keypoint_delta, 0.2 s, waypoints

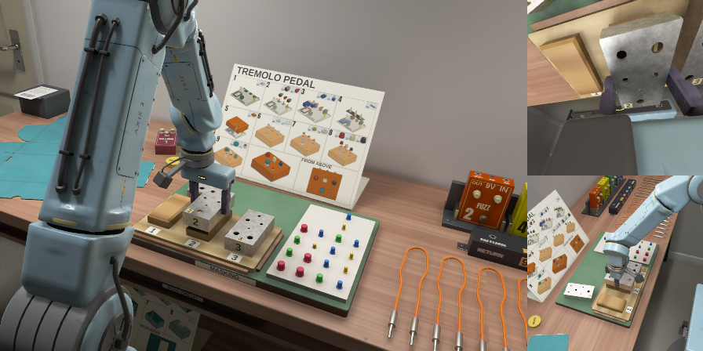R -107 491 791, 0 100 1, 92 0 -40, 59. Base. Camera 1441, 3 47 88, 100 -6 0

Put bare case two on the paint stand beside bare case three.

R500512500509499497491499504
